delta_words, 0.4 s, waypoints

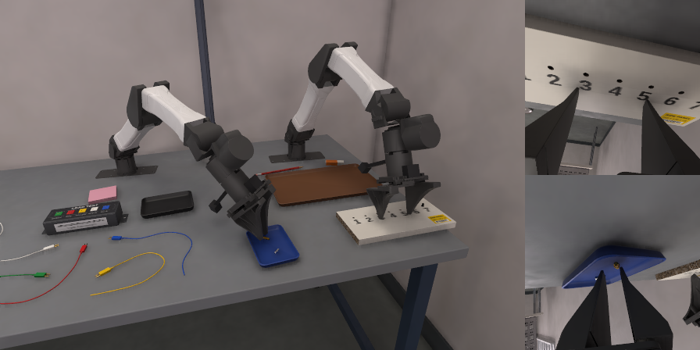R -21 446 616, 62 72 -31, 50 -5 86, 18. L 304 440 676, 10 90 -42, 97 0 23, 75. Camera 469, -2 44 90, 100 4 0

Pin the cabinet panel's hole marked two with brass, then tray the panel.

R down 4 L right 40 away 6 tipnear 1 open 1
